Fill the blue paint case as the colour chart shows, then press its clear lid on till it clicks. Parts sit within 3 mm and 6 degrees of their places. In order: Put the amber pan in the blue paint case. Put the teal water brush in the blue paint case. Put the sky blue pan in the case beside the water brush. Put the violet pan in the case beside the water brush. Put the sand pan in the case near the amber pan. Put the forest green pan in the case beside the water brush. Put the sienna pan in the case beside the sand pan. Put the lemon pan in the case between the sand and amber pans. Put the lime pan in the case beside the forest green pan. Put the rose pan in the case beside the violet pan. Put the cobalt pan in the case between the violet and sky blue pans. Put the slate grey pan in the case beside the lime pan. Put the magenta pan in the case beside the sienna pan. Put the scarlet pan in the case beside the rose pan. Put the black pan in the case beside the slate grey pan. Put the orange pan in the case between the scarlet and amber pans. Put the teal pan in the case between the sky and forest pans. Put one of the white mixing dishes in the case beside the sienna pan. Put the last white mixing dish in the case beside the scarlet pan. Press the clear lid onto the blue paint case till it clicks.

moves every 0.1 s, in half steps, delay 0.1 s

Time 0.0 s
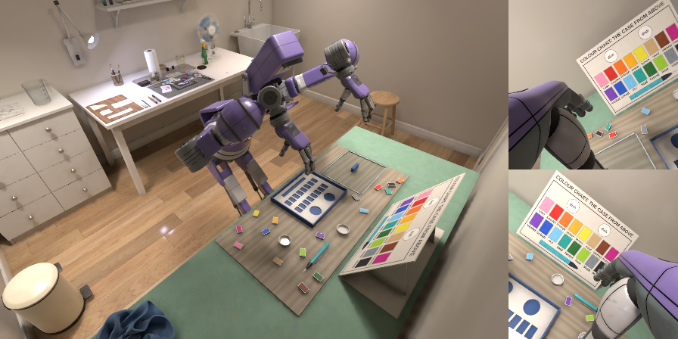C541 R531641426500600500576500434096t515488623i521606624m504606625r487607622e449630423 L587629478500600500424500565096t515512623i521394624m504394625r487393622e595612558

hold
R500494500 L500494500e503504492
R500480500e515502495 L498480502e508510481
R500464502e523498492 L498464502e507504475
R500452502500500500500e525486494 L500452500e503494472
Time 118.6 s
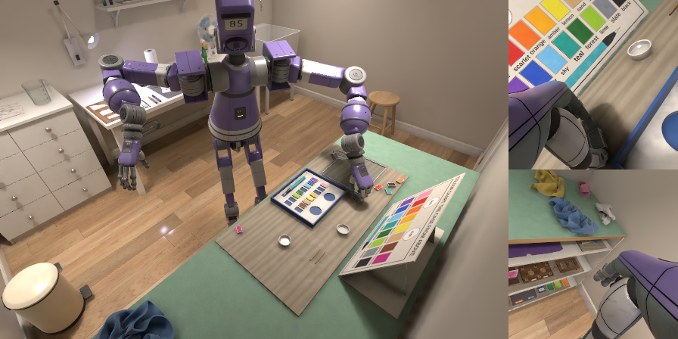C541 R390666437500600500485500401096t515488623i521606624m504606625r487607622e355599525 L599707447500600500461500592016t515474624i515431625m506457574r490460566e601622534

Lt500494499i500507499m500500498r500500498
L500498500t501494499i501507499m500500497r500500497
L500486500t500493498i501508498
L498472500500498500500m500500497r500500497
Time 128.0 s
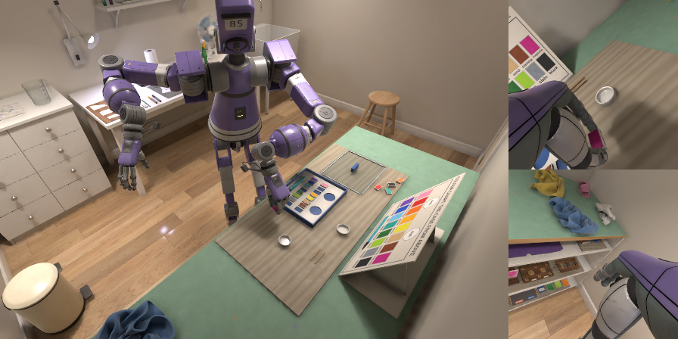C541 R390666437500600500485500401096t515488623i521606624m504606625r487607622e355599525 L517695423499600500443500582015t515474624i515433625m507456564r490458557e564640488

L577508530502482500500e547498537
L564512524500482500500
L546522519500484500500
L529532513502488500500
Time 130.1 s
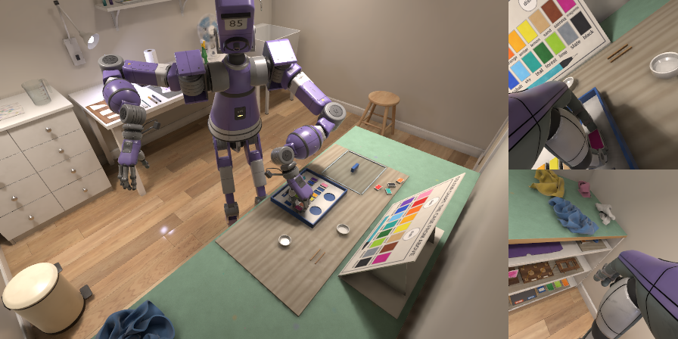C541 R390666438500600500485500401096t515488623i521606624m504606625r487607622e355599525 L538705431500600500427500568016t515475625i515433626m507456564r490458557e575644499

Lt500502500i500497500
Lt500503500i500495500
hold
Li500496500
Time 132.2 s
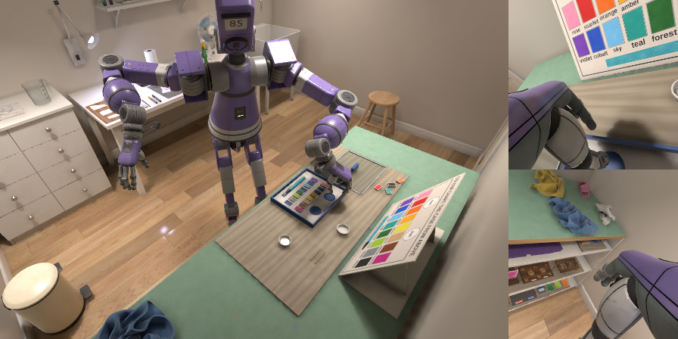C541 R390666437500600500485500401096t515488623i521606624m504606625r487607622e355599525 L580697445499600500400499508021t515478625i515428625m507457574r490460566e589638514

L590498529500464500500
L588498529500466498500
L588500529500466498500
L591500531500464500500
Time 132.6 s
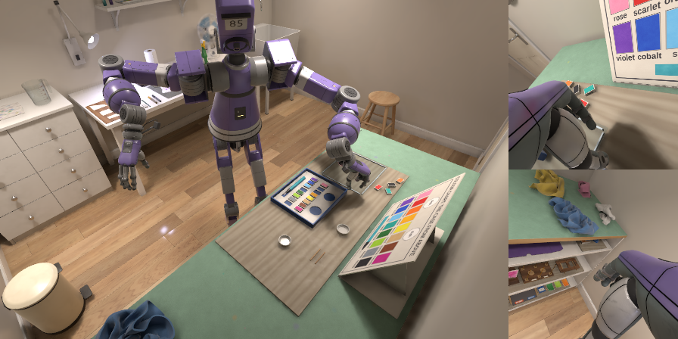C541 R390666437500600500485500401096t515488623i521606624m504606625r487607622e355599525 L600697452499600500402499482021t515478625i515428625m507457574r490460566e593636519

L588502529500464500500
L580502526500464498500
L566504521500466498500e497494488
L547508515500472498500
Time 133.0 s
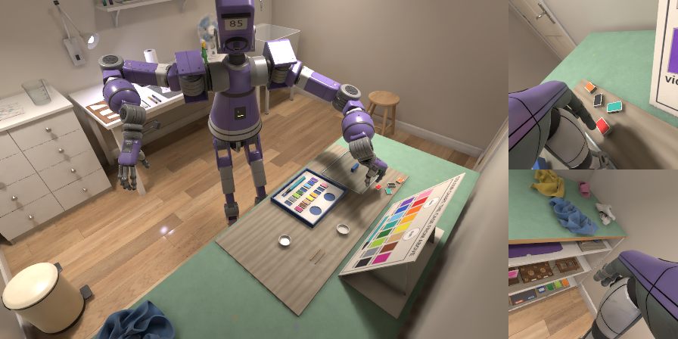C541 R390666438500600500485500401096t515488623i521606624m504606625r487607622e355599525 L619697458499600500411500455021t515478625i515428625m507457574r490460566e594635521

L529512509500478500500
L514512505500488500500
L504510502
L500506500
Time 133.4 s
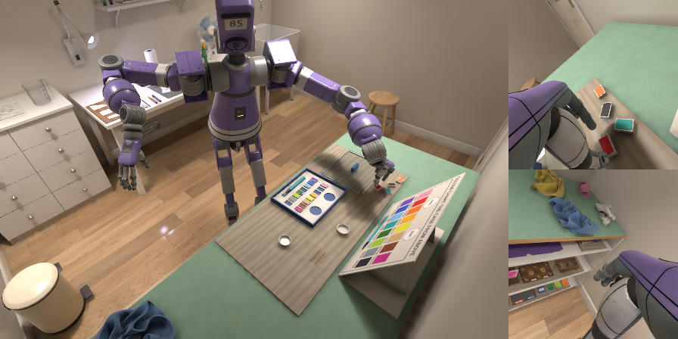C541 R390666437500600500485500401096t515488623i521606624m504606625r487607622e355599525 L626699461499600500419499441021t515478625i515428625m507457574r490460566e592635518

hold
hold
L500516500
L500532500500498498500
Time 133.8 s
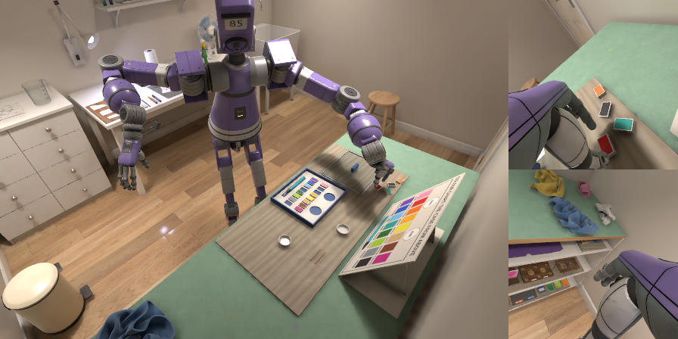C541 R390666437500600500485500401096t515488623i521606624m504606625r487607622e355599525 L626700461500600500419500441021t515478625i515428625m507457574r490460566e592636518

L500534500
L500524500
L500512500
hold
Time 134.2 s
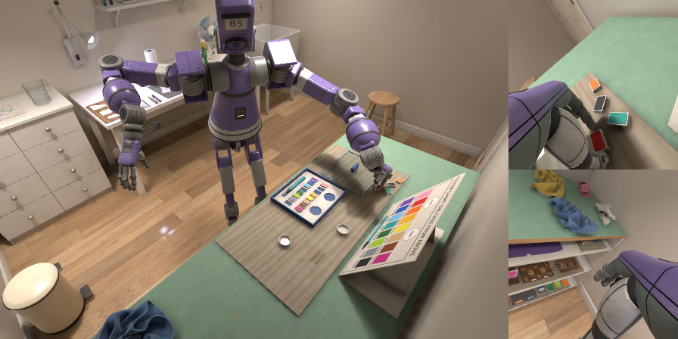C541 R390666437500600500485500401096t515488623i521606624m504606625r487607622e355599525 L626706461501600500420501440021t515478625i515428625m507457574r490460566e590639517

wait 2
Lt500494500i499505500
Li500510500
Lt500494500i500505500
Lt500498500i500501500
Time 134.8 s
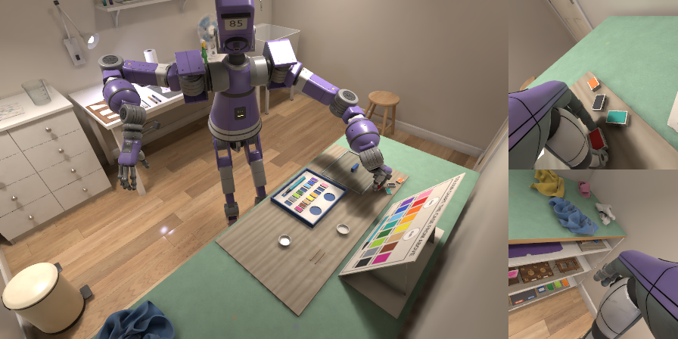C541 R390666437500600500485500401096t515488623i521606624m504606625r487607622e355599525 L626707461501600500420501440015t515474625i515431626m507457574r490460566e590639517

Lt501493498i501504498m500500499r500500499
Lt501491498i501507498m500500497r500500497
L500494500
L500480500i501509498m500500497r500500497
L496466500500506500500m500500497r500500497
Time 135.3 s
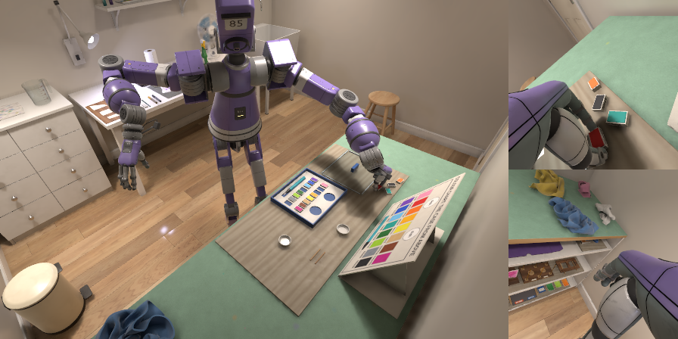C541 R390666437500600500485500401096t515488623i521606624m504606625r487607622e355599525 L626706461501600500420501440014t515473625i515432625m507457572r490460564e590639517

L488456499500514500500m500500497
L478456500500522500500m500500497r500500497
L466466499500530500500
L454482499500534500500i501508499m500500497r500499498
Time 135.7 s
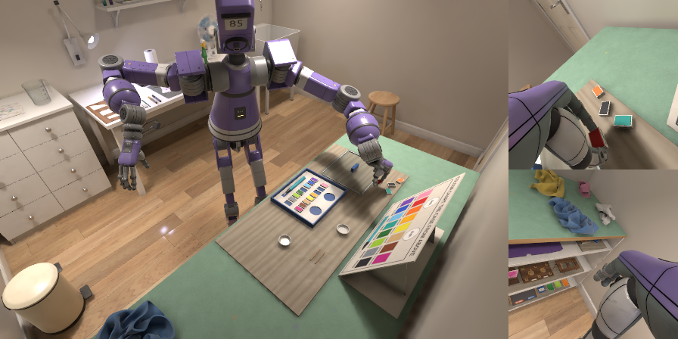C541 R390666437500600500485500401096t515488623i521606624m504606625r487607622e355599525 L624698460501600500414501449014t515473625i515432625m507457568r490460560e594635521

L444494500500536502500e513488527
L440500500502536502500
L440500500502536500500i501508498m500499499r500499499
L440500498500536500500
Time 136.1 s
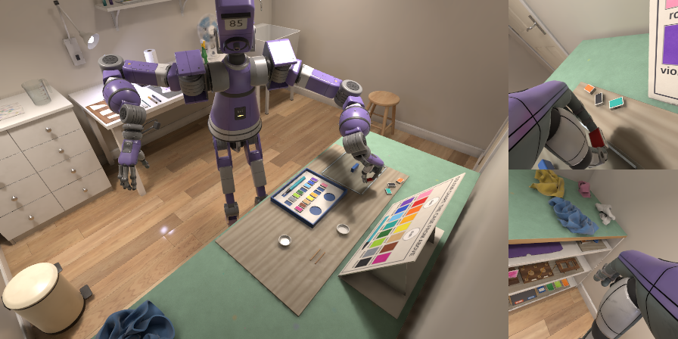C541 R390666437500600500485500401096t515488623i521606624m504606625r487607622e355599525 L612695460501600500404501473014t515473625i515432626m507457565r490459559e596633527

L438500498500536502500
L438502500500536502500
L438500500500536500500
L438500500500536500500
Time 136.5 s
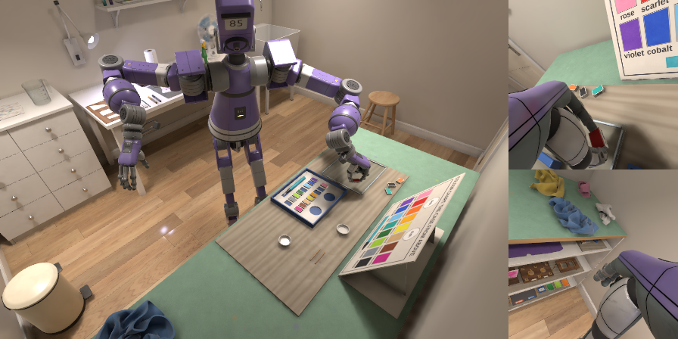C541 R390666437500600500485500401096t515488623i521606624m504606625r487607622e355599525 L597695460501600500400501504014t515473625i515433625m507456565r490458558e597633531

L438500500500536500500
L438500500500536500500e502496500
L438500498500536502500
L440500498500536502500
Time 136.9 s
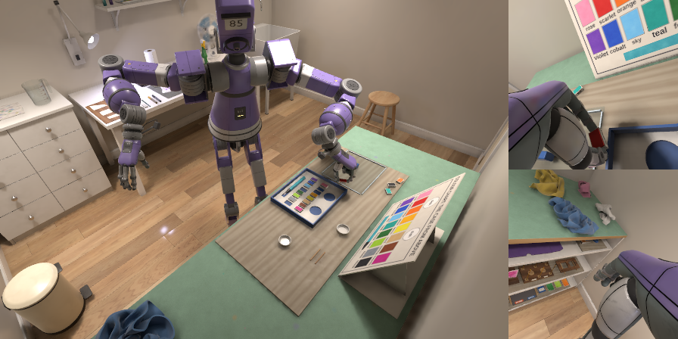C541 R390666437500600500485500401096t515488623i521606624m504606625r487607622e355599525 L585695460501600499404501528014t515473625i515433625m507456565r490458558e598633531

L438500500500536500500
L440504500500536500500
L448510499502536500500
L460518500502532500500
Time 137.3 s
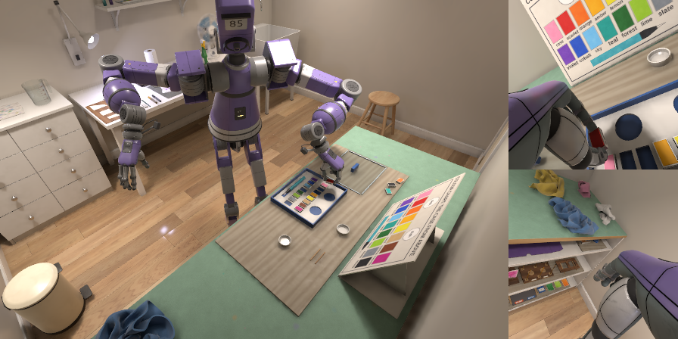C541 R390666437500600500485500401096t515488623i521606624m504606625r487607622e355599525 L572696459501600499415501552014t515473625i515433625m507456565r490458558e597634531

L474528499500524502500
L484532500500518502500
L496526500
L500518500
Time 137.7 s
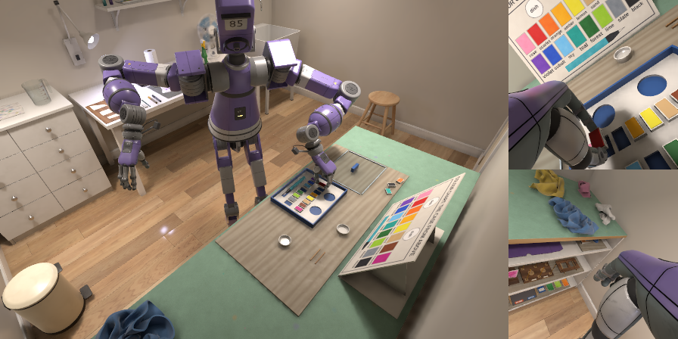C541 R390666437500600500485500401096t515488623i521606624m504606625r487607622e355599525 L565701459501600500427500568014t515473625i515433625m507456565r490458558e597637531

L500508500
hold
hold
L500504502
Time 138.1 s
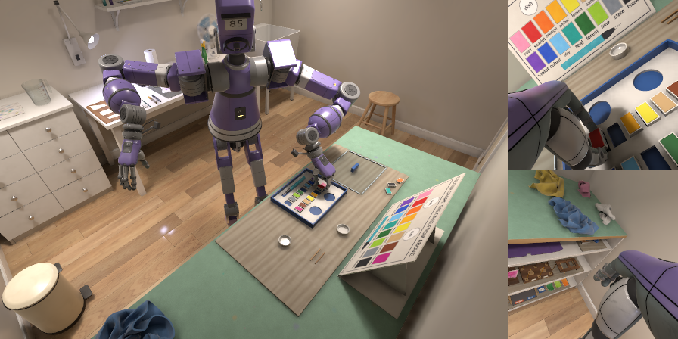C541 R390666437500600500485500401096t515488623i521606624m504606625r487607622e355599525 L565703459500600500427500569014t515473625i515433625m507456565r490458558e596637531

L502508502498498500500
L502508500
L500506500
Le501494494
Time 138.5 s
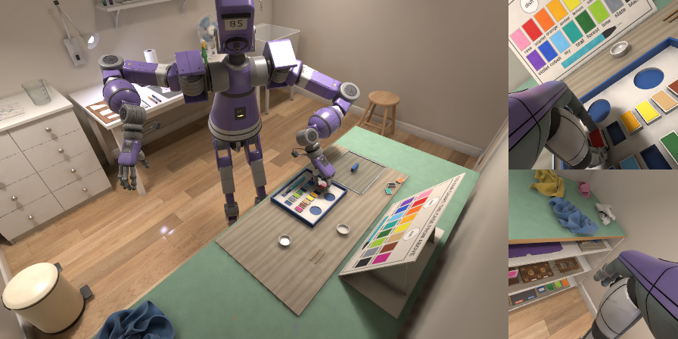C541 R390666437500600500485500401096t515488623i521606624m504606625r487607622e355599525 L565705460500600499427501568014t515473625i515433625m507456565r490458558e596638532

hold
hold
hold
Lt500496499i500504499
Lt499500500i500501500
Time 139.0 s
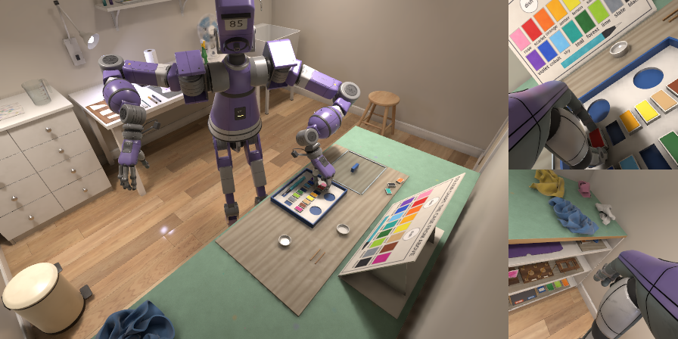C541 R390666437500600500485500401096t515488623i521606624m504606625r487607622e355599525 L565705460500600499427501568014t515473625i515433625m507456565r490458558e596637531

Lt500501500i500499500
Lt500502500i500499500
Lt500503500i500498500
Lt500504500i500498500
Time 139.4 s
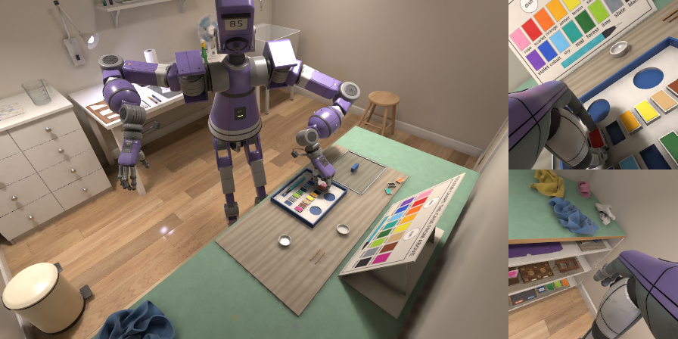C541 R390666437500600500485500401096t515488623i521606624m504606625r487607622e355599525 L565705460500600499427501568016t515474625i515430626m507456565r490458558e596637531

Lt500505500i500497500
Lt500505500i500498500
Lt500504500
Lt500503500
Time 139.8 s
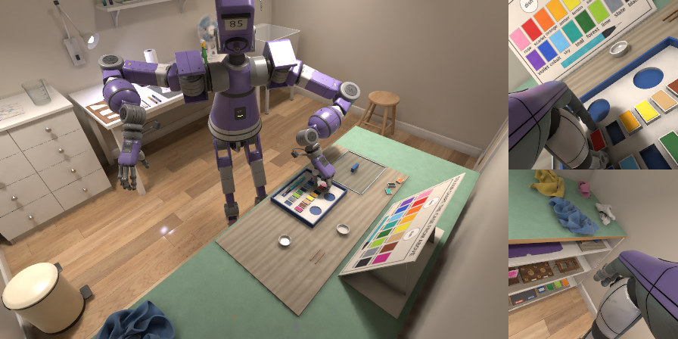C541 R390666437500600500485500401096t515488623i521606624m504606625r487607622e355599525 L565705460500600499427501568022t515478624i515428626m507456565r490458558e596637531

L500496500
L500486500
L508476501500496500500m500501503r500501502
L518470502502492500500t500499500i500501500m500501506r500501505
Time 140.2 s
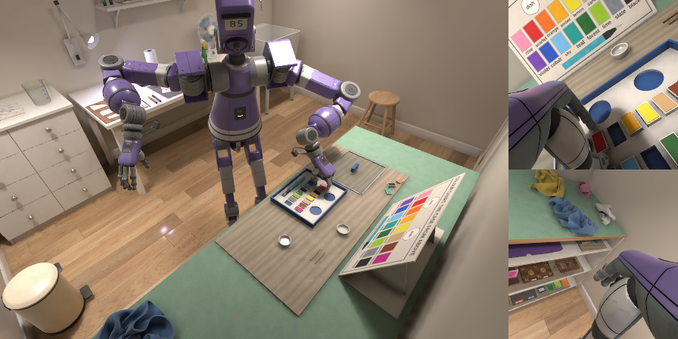C541 R390666437500600500485500401096t515488623i521606624m504606625r487607622e355599525 L565703460500600499427501568024t515480624i515428626m507456565r490458558e596637531

L536470502502486500500t500498500m500501507r500501506
L556478502500482500500m499500506r500501505
L576486503500478500500r500501504
L592494505500476500500
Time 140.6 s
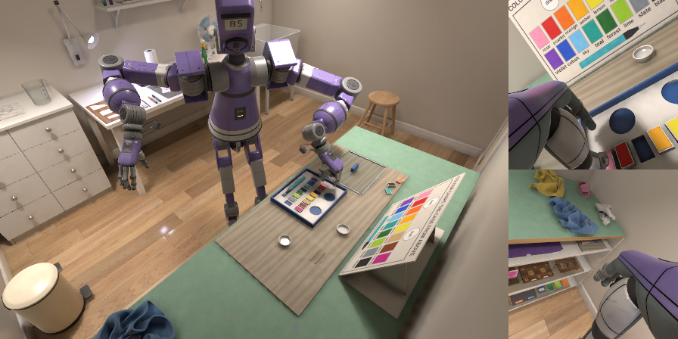C541 R390666437500600500485500401096t515488623i521606624m504606625r487607622e355599525 L575697460500600500419500559021t515479624i515428626m506457572r490460564e598633534

L598498506500478500500m500500501
L600500504500478500500
L600500504500478500500e506480517
L600500506500478500500m500499501
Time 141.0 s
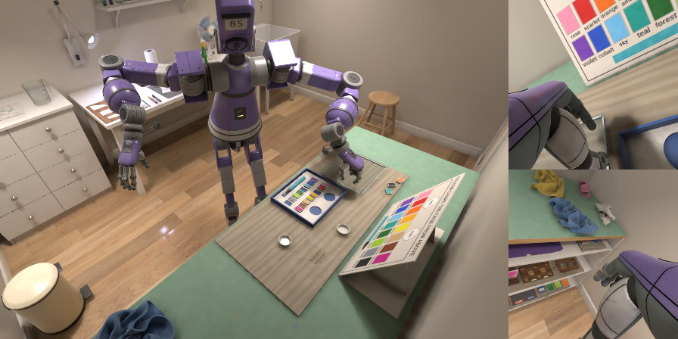C541 R390666438500600500485500401096t515488623i521606624m504606625r487607622e355599525 L596697461500600500410500544021t515479624i515428626m506457573r490460566e600629540

L600498506500476498500
L598500506500476498500
L602500504498478500500
L600500504498478500500
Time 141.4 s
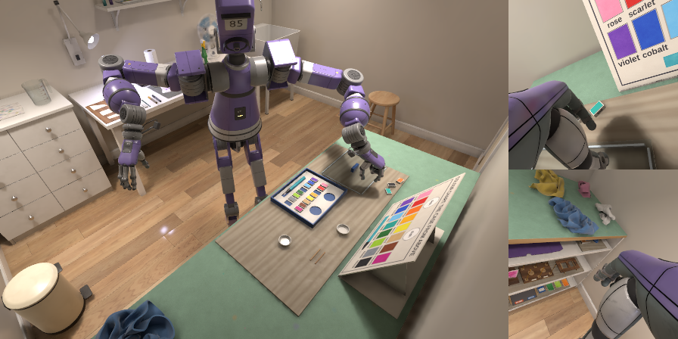C541 R390666437500600500485500401096t515488623i521606624m504606625r487607622e355599525 L621697463500600500403500526021t515479624i515428626m506456574r490460566e601627542

L594500505500478498500
L582502504500478498500
L562506502500480500500e496502476
L542510502500482500500
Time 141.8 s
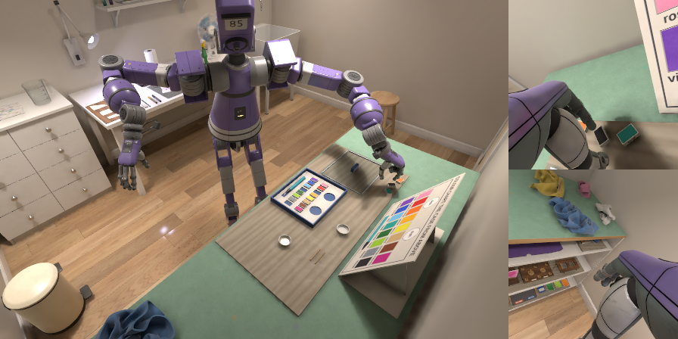C541 R390666437500600500485500401096t515488623i521606624m504606625r487607622e355599525 L637697464500600500401500512021t515479624i515428626m506456574r490460566e600628540

L522512500500490498500
L510514501500496498500
hold
L500504500
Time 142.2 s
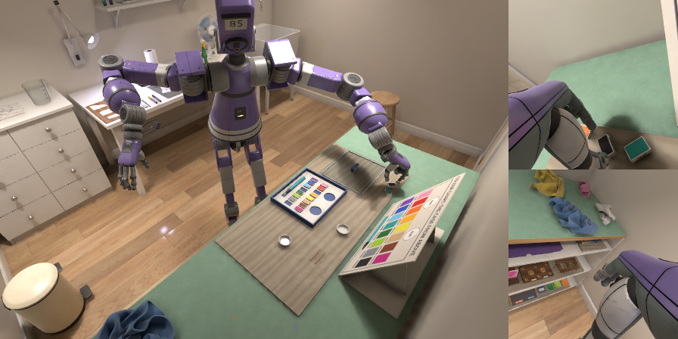C541 R390666437500600500485500401096t515488623i521606624m504606625r487607622e355599525 L642700464500600500400500505021t515479624i515428626m506456574r490460566e600629536

hold
hold
hold
L500514500
L500530500498498500500
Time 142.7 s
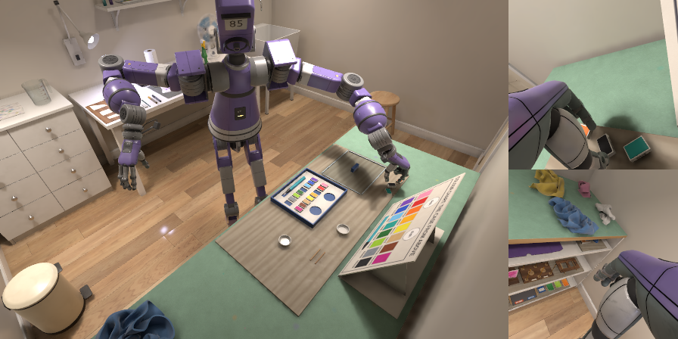C541 R390666437500600500485500401096t515488623i521606624m504606625r487607622e355599525 L642700464500600500400500505021t515479624i515428626m506456574r490460566e599630536

L500532500
L500524500500500500500
L500512500
L500504500
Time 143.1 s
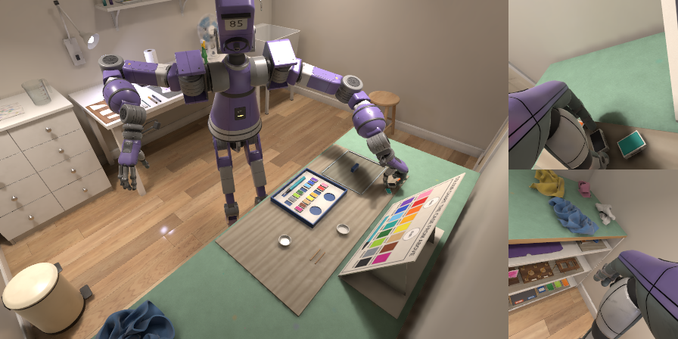C541 R390666437500600500485500401096t515488623i521606624m504606625r487607622e355599525 L642706464500600500400500504021t515479624i515428626m506456574r490460566e599632534

hold
hold
Lt500495500i500506500
hold
Lt500495500i500507500
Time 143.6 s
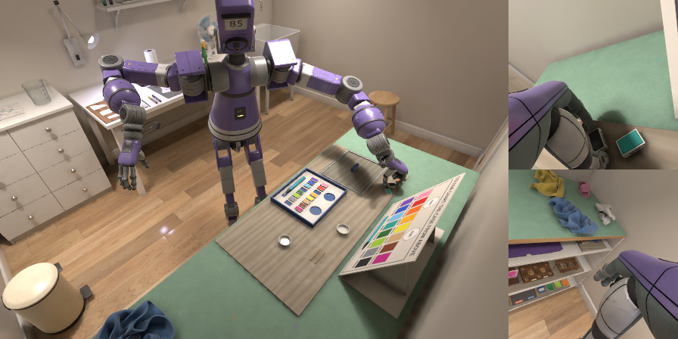C541 R390666437500600500485500401096t515488623i521606624m504606625r487607622e355599525 L642707464500600500400500505018t515477624i515431626m506456574r490460566e599632534

Lt500498500i500503500
Lt500496499i500506498m500500499
Lt500492498i501509497m500500497r500500497
L500494500
L500480500t501491498m500500497r500500497
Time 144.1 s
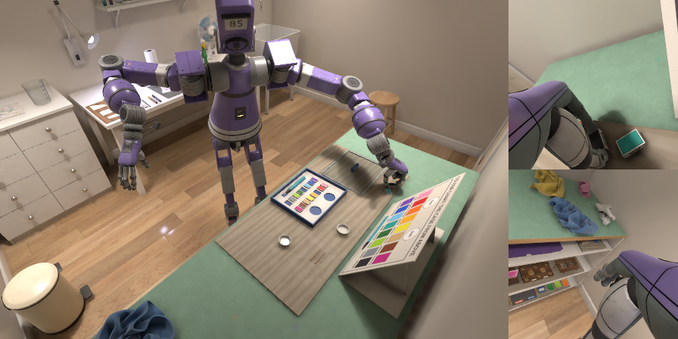C541 R390666437500600500485500401096t515488623i521606624m504606625r487607622e355599525 L642707464500600500400500505015t515475624i515434625m506456572r490460564e599632534

L494466499500502500500m500500497r500500497
L482456496500506500500m500500497r500500497
L463458492500510500500m500500497
L441468488500514500500m500500497r500499497
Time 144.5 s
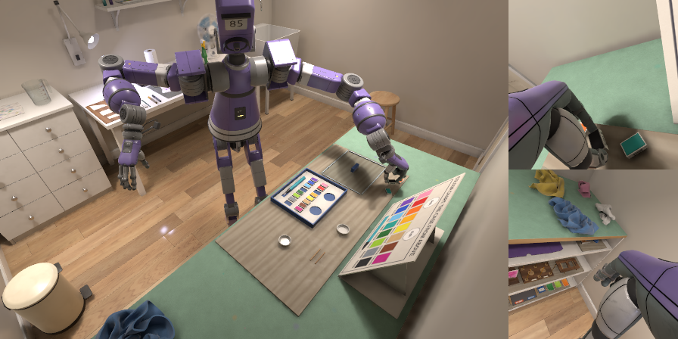C541 R390666437500600500485500401096t515488623i521606624m504606625r487607622e355599525 L640700464500600500400500507015t515475624i515434625m506456569r490460561e600629537

L421480484500516500500
L407492481500518500500m500500497e500496498
L398500478500518500500r500499499e499500490
L394502477502516502500
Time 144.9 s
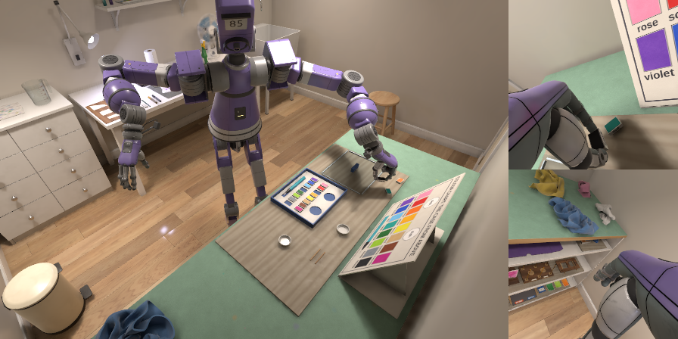C541 R390666438500600500485500401096t515488623i521606624m504606625r487607622e355599525 L624695460501600499402501518015t515475624i515434625m506456566r490459558e600627539

L394502479502516502500
L400498478500516500500
L398502478500518500500
L394502477502518502500
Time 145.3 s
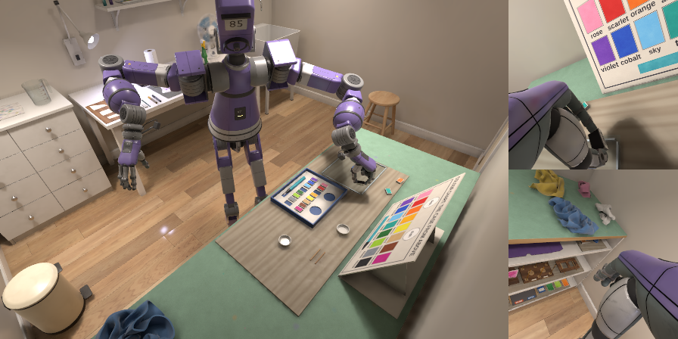C541 R390666437500600500485500401096t515488623i521606624m504606625r487607622e355599525 L602695456501600499405501530015t515475624i515434625m506456565r490458558e599630534

L395500480502516502500e482514456
L397500480500516500500e481514452
L398500478500518500500e475520449
L394504479500518500500e471524445
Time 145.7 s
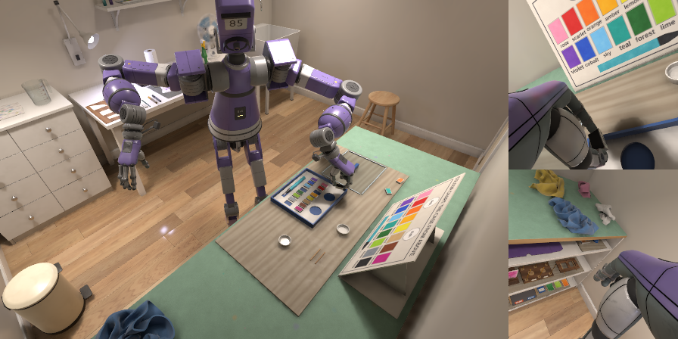C541 R390666437500600500485500401096t515488623i521606624m504606625r487607622e355599525 L579695451500600499409501542015t515475624i515434625m506456565r490458558e595634525

L398500478500516500500
L397502480502516502500
L396498478500518502500
L397500480500518500500e452518441
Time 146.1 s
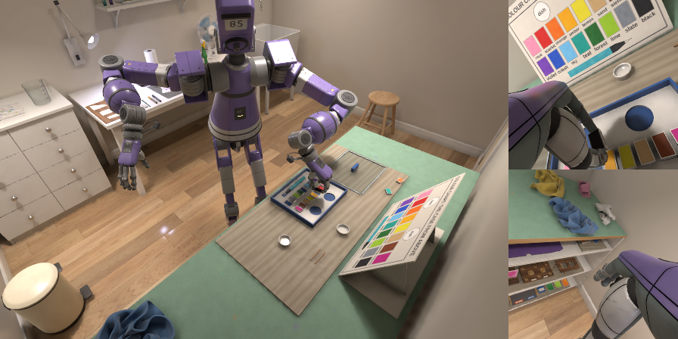C541 R390666437500600500485500401096t515488623i521606624m504606625r487607622e355599525 L553696445500600500416500555015t515475624i515434625m506456565r490458558e586641510

L403504480500516500500e451514445
L415508482500516500500e452514455
L433518487500516500500e461516470
L457528492500512500500e474516483
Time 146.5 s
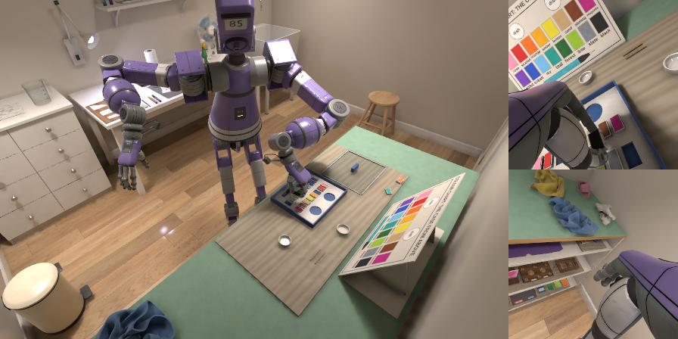C541 R390666437500600500485500401096t515488623i521606624m504606625r487607622e355599525 L535696441500600500423500564015t515475624i515434625m506456565r490458558e578643501

L474530495500508502500
L490524497
L498518500
hold
